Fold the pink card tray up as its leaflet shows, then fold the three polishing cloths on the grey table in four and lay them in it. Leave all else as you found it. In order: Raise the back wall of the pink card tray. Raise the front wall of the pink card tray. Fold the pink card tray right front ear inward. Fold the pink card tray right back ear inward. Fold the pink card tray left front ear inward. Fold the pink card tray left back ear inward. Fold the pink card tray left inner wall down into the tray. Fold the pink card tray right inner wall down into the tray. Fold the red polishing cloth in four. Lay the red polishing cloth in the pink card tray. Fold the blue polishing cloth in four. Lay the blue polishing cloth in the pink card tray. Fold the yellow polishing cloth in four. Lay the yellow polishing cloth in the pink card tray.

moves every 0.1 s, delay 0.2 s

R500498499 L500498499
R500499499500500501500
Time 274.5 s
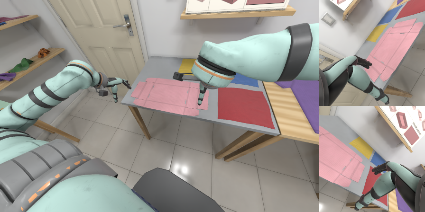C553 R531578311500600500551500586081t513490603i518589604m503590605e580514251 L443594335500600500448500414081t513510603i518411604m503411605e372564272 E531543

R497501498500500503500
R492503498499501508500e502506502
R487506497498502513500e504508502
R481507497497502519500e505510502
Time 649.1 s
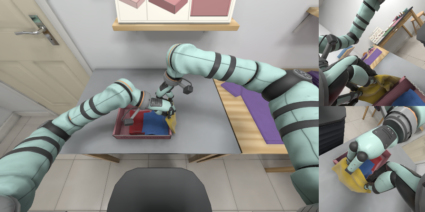C558 R507599310537593499407537501000t514529605i519541605m504539605e582556292 L507598293537593499407537500000t507467604i518463604m503456607e406593274 E500545

R485504499 L485505498
R485505499 L485505498
R486506499 L486506499
R487506500500500501500 L486506499500500501500e491503489
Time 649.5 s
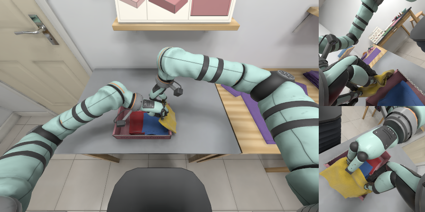C558 R500601310537593500407537500000t514529605i519541605m504539605e576558294 L500601293537593500407537501000t507467604i518463604m503456607e400594270 E500545

R487506500 L486506498
R487506499500500501500 L487506499500500501500
R487506499501500502500 L487507499500500502500
R488506499 L488507499
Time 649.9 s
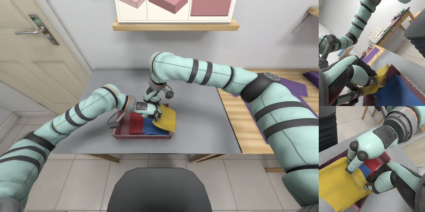C558 R494605310537593499407537500000t514529605i519541605m504539605e570561295 L494604293537593500407537501000t507467604i518463604m503456607e395595265 E500545

R488506499500500502500 L488506499500500502500
R488506499 L488506498
R489505499500500502500 L488506498500500502500
R489505500501500503500 L488505499500500503500
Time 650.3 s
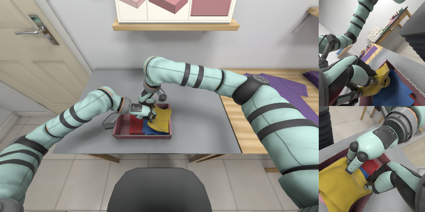C558 R488608310535594499406535500000t514529605i519541605m504539605e566564295 L488608293535594500406535501000t507467604i518463604m503456607e391594261 E500545

R489504499501500503500 L489504499500500503500
R490504499500500503500 L490504499500500503500
R492503499500500503500 L491503498500500503500
R493502500 L492503499
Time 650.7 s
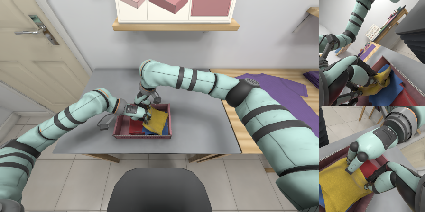C558 R483611310531595500405531501000t514529605i519541605m504539605e562566295 L483610293531595500405531501000t507467604i518462604m503456607e388593258 E500545

R494501500501500502500 L495502499500500502500
R496501499 L496501499
R498500499500499501500
R499499499500500501500 L499499499500499501500
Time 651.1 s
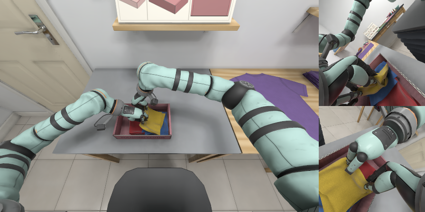C558 R479612310529596500404529501000t514529605i519541605m504539605e560568294 L479612293528596500404528501000t507467604i518462604m503456607e386591257 E500545

R500498499500500501500
hold
hold
R500500500 L499500499500500501500
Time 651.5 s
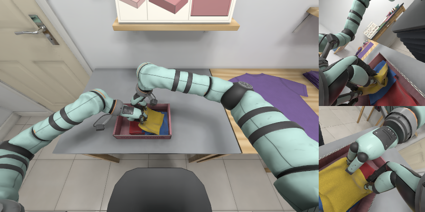C558 R479613310528596500404528500000t514529605i519541605m504539605e559569294 L479613293528596500404528500000t507467604i518462604m503456607e385591256 E500545

R498501500500500501500i494470480 L497501499
R495503500500500503500 L495503499500500502500
R493504501501500504500 L494504500500500503500
R493505501501500504500 L493505500500500504500
R493506500500500504500 L492506500500500504500
